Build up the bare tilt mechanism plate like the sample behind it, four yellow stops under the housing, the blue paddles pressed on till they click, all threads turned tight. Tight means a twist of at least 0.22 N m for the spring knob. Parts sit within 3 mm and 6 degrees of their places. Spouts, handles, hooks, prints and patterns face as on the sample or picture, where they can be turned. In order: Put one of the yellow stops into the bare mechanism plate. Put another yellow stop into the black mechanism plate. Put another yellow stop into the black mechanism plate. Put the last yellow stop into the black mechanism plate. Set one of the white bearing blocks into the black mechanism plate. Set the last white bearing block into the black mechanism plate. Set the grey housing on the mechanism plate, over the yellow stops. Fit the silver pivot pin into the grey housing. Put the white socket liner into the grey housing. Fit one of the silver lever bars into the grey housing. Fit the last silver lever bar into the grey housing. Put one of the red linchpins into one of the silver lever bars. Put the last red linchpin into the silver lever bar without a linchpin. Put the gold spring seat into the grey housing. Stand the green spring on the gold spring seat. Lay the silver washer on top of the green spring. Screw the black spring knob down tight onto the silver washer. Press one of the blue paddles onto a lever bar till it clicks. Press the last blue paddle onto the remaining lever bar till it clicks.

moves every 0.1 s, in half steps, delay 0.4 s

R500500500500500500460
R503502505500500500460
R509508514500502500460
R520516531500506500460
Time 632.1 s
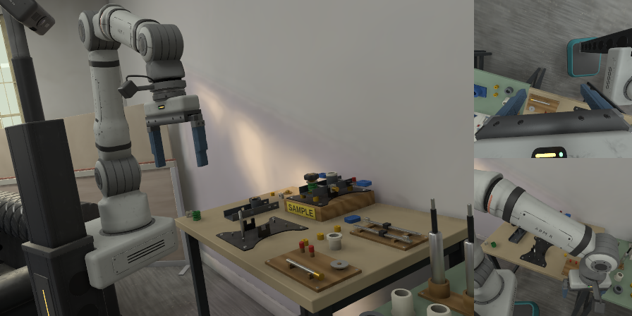C507 R469522428501600499422501562110e418436501

R533526548500508500460
R546538566500510500460
R557548583500514500462
R565554595500516500500
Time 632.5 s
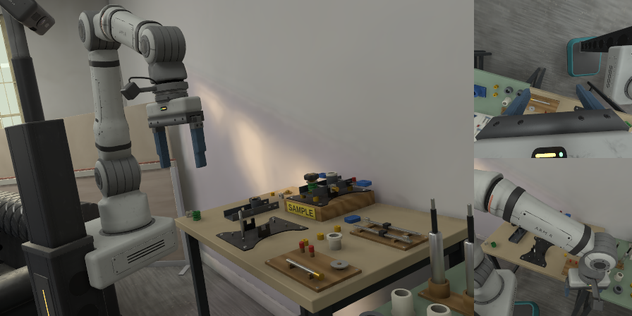C507 R471524431501600500423501564083e418436502

R566556597500516500500
R566556597500516500500
R568556597500516500500
R568556597502516500500
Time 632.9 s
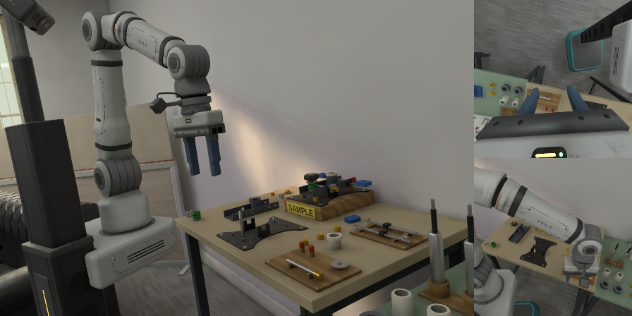C507 R483533448500600499429501571047e420436505

R568558597502516498500
R566558597500516498500
R566556597500514500500
R560550586502514500500
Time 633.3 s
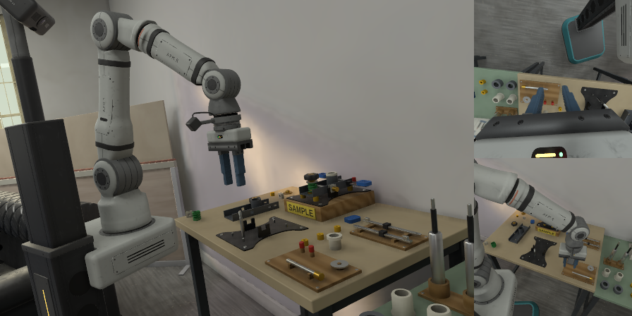C507 R497545468500600499438500578036e428437506

R553542572502512498500
R536530552500508498500
R524518533500506498500
R513510517
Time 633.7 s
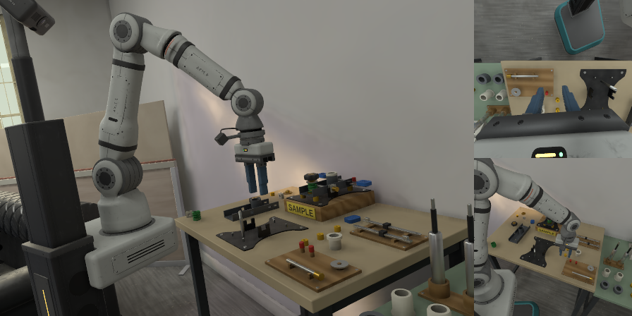C507 R510557488499600499447500585036e441441508

hold
R502500502
hold
hold
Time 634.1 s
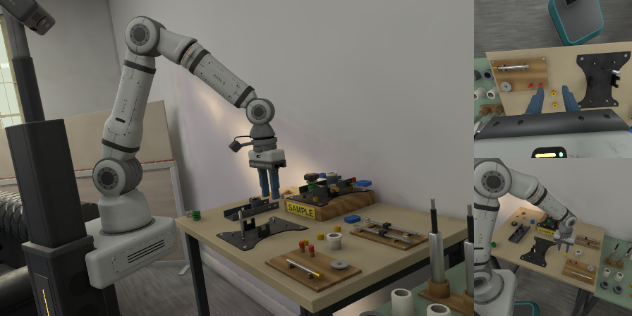C507 R516562496500600500451500587036e446443510

R504504501500502500500
R511512504500506500500
R526526513500512500500
R542540523500520500500
R561556531500528500500
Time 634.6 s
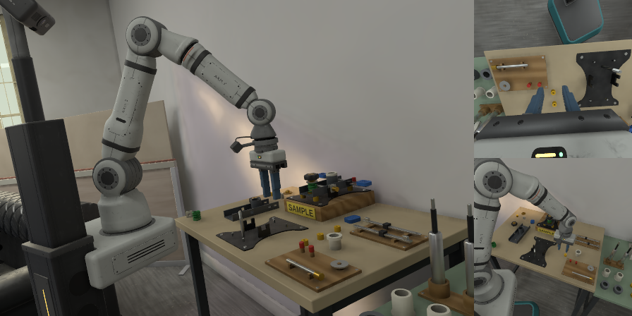C507 R516562497500600500451500587036e447443510

R576570538500534500500
R583578541500538500500
R583580543500540498500
R576574540500538498500
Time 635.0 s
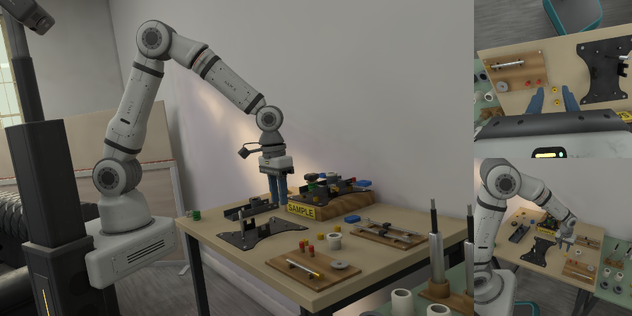C507 R523568500500600500461500592036e453446510

R565562533500532498500
R548544524500522498500
R531528517500514498500
R516514509500508498500
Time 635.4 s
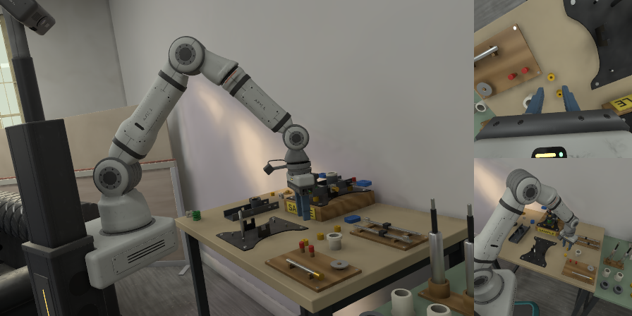C507 R541586510500600500491500600036e476462514

hold
hold
hold
hold
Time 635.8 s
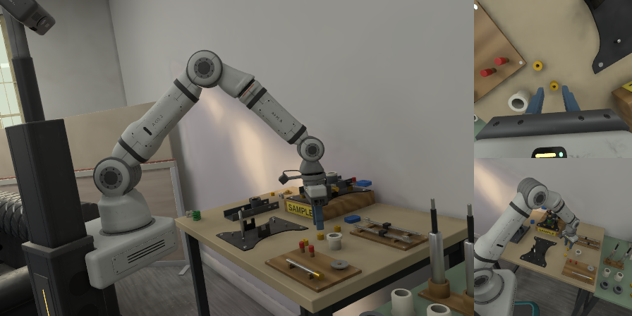C507 R549593514500600500503500600036e483470515

hold
R500506500
R500516500
R500530500
R500536500
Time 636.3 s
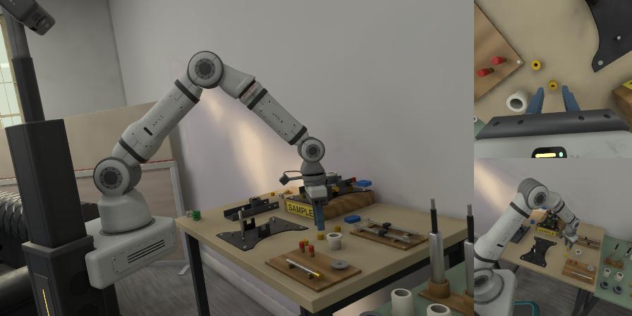C507 R549593514501600500503500600036e483469515

R498532500
R500522500500500500464
R500510500
hold
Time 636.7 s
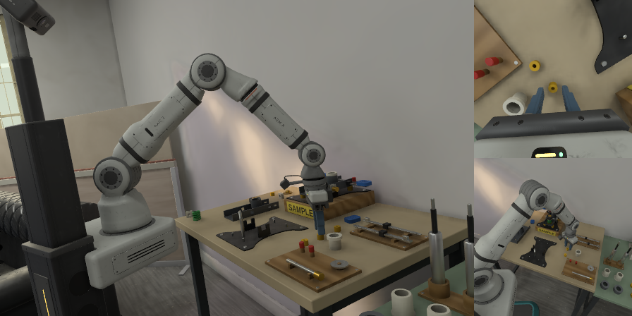C507 R549599514501600500503500600036e485473515

hold
hold
hold
R500498500
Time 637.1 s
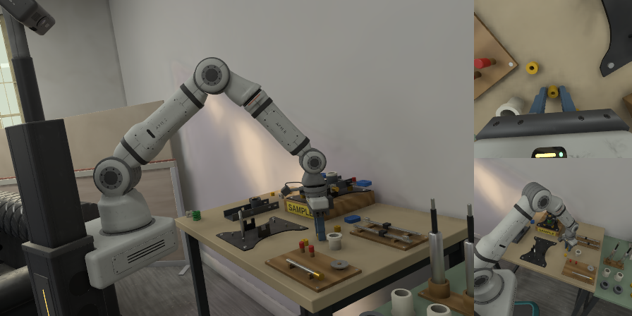C507 R549602514501600500503500600019e486474515

R500490500
R498478500
R489464502500506500500
R478456506500512500500
R455462511500522502500
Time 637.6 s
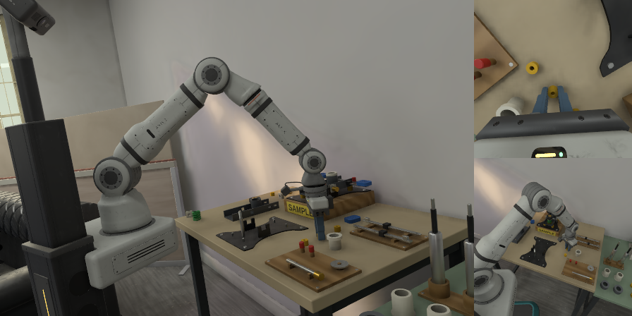C507 R549601514501600500503500600018e486474515

R434474515500534502500
R410482521500546500500
R393482525500556500500
R382482529500560500500
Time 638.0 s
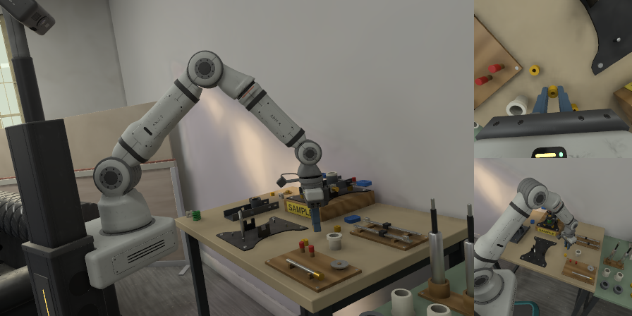C507 R546594515501600500509500600018e482469516

R380482531500562502500
R380482529500562502500
R387484526500558502500
R404494521500550500500
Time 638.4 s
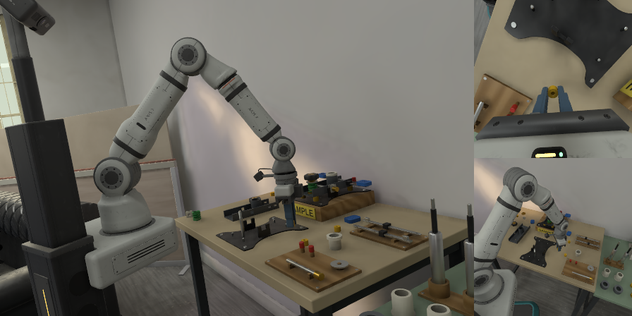C507 R526590519501600500543499590018e472459518

R425508519500540500500
R448524514500528502500
R468536508500518502500
R483536503
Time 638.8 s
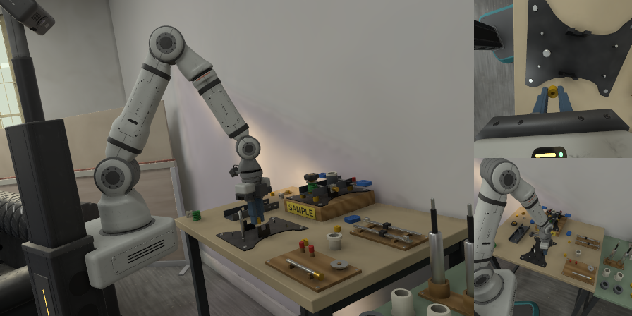C507 R500587525501600500579499561018e455447522

R494528501
R498514500
hold
hold
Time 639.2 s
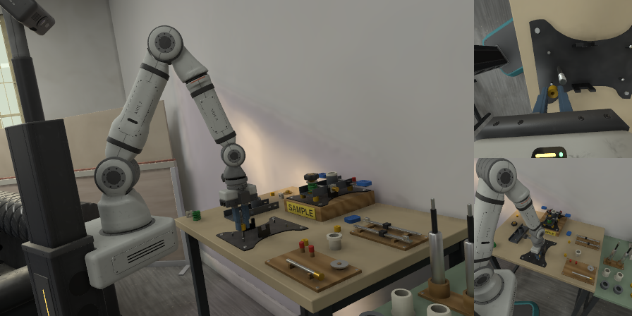C507 R492592527500600500588500548018e456447523

hold
R502506498500502498500
R503514496
R500516498
R500516498
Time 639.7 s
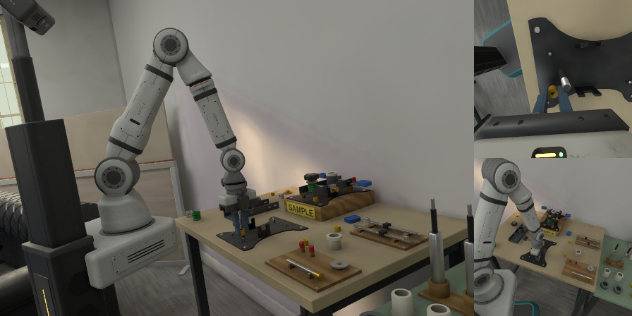C507 R491595527500600500588500548018e459449524

R500514500
R500514500
R500518500
R500520500
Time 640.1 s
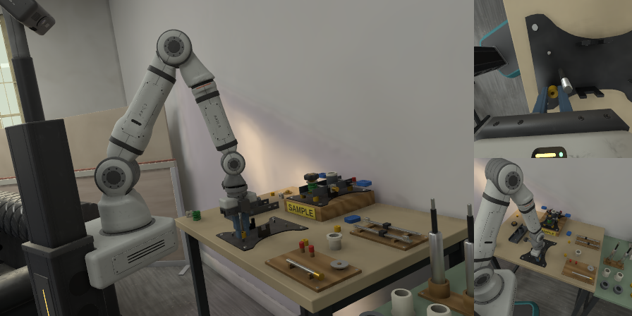C507 R492598527501600500588499548018e462451524

R502520500
R500518500
hold
hold
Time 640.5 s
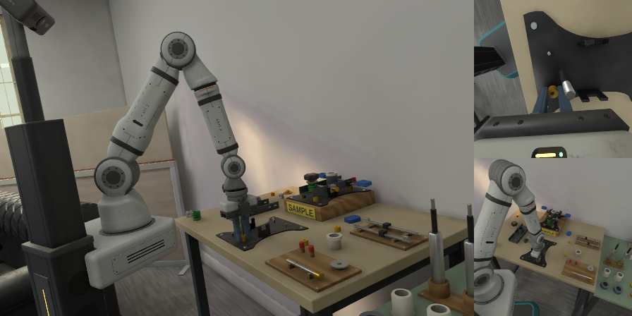C507 R492601527501600500588499548018e465453524

R500508500
R500502500
R500500500
R500500500500500500510
R500500500500500500508
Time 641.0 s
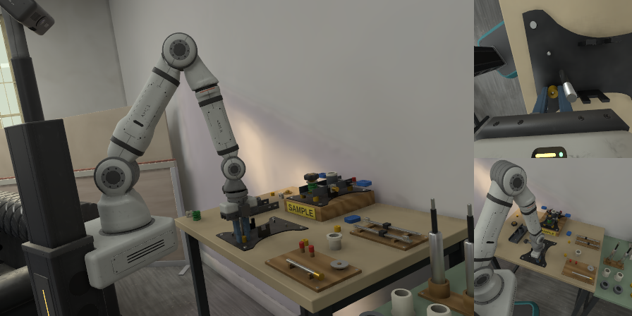C507 R492601527501600500588499548018e465453524

hold
hold
R500498500
R500490500
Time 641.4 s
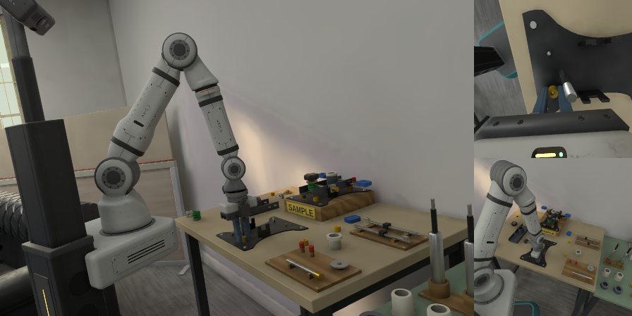C507 R492601527501600500588499548018e465453524

R500478500
R502460500500498500500
R506446499500496500500
R520440500500490500500
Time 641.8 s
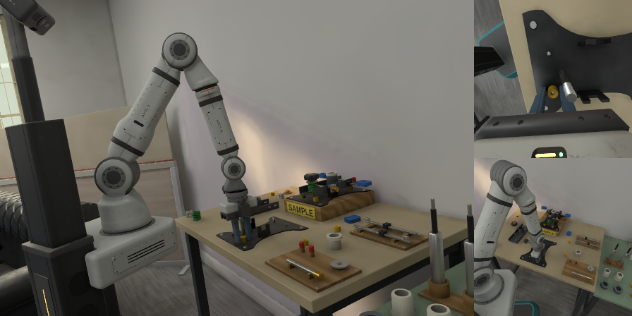C507 R492600527501600500588499548026e464453524

R535444499500480500509
R558460497500470500500
R578478497500460500500
R598500497500448500500
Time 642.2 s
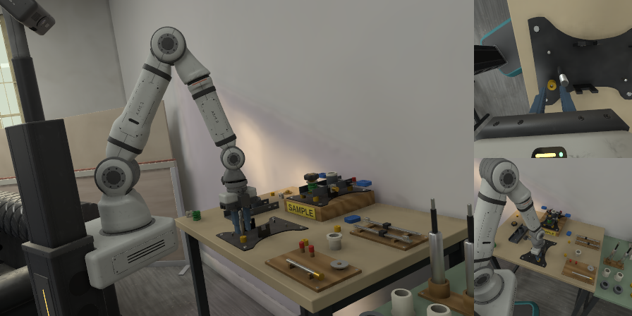C507 R493590527501600500586499551026e455447523

R613512498500440500500
R619518497500436500500
R619520496500436500500
R619520496500436500500
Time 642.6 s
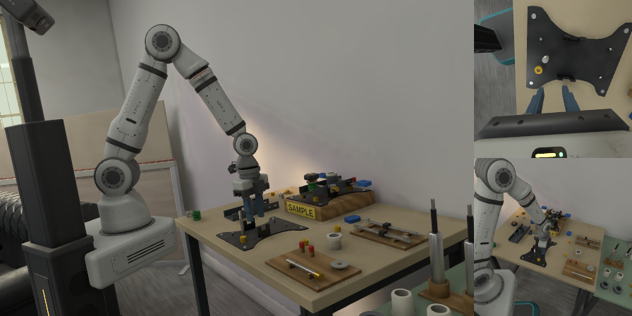C507 R509585526501600500568499573035e458448522

R621518496500436500500
R619518497500436498500
R611518498500438498500
R595514497500448498500
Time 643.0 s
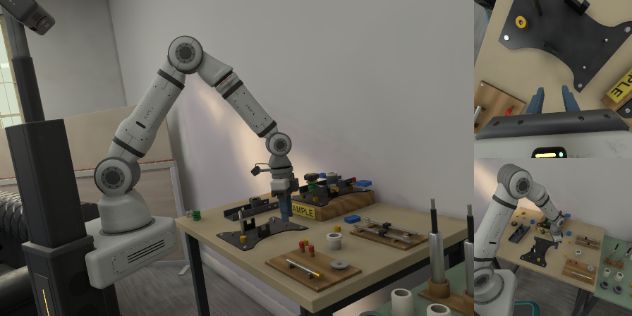C507 R534589526500600500528500596035e473460522

R576512497500460498500
R551508498500472498500
R531504498500482500500
R515500499
